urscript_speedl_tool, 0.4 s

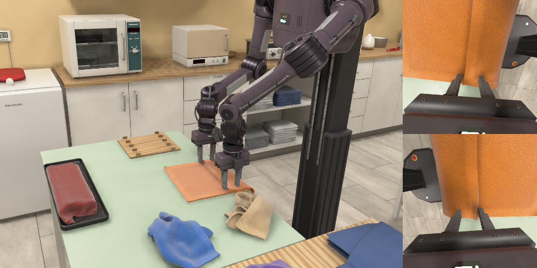R 34 660 1372, 0 100 1, -90 1 -44, 40. L 116 659 1172, 0 100 0, 89 0 45, 40. Base. Camera 1482, 1 38 93, 100 -2 0

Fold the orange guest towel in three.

speedl(in_tool([-0.001, 0.104, 0.001, 0.00, 0.00, 0.00]), a=5) # right
rq_move(161) # right
speedl(in_tool([0.001, -0.091, 0.003, 0.00, 0.00, 0.00]), a=5) # left
rq_move(163) # left
set_base([0.000, 0.000, 0.000])
